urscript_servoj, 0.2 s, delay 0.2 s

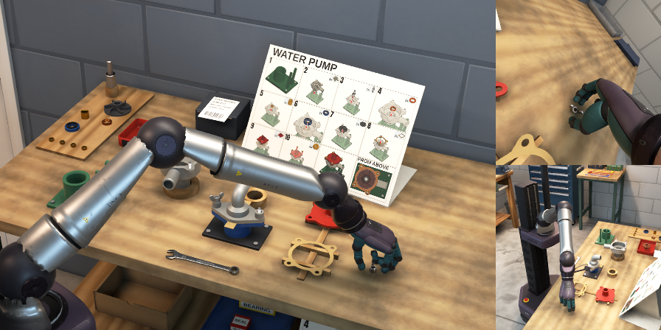R joints 19 58 -31 59 24 32 7, 651 -409 18, 0 1 -100, 64 -77 0, 32, tips 15 23 124, 24 71 125, 6 71 126, -10 40 66, -21 39 60. Torso joints 600. Base. Camera -594 -1039 1187, 65 51 -56, 63 -78 2
servoj([0.3238, 1.0082, -0.5355, 1.0372, 0.4114, 0.5671, 0.1135])
rq_move(169)
set_thumb([0.015, 0.023, 0.124])
set_index([0.024, 0.071, 0.125])
set_middle([0.006, 0.071, 0.126])
set_ring([-0.010, 0.040, 0.066])
set_little([-0.021, 0.039, 0.060])
set_torso([0.600])
set_base([0.000, 0.000, 0.0000])

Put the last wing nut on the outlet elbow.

servoj([0.3230, 1.0157, -0.5351, 1.0389, 0.4126, 0.5585, 0.1181])
rq_move(174)
set_thumb([0.015, 0.025, 0.124])
set_index([0.024, 0.069, 0.125])
set_middle([0.006, 0.068, 0.125])
set_ring([-0.010, 0.040, 0.065])
set_base([0.000, 0.000, -0.0001])
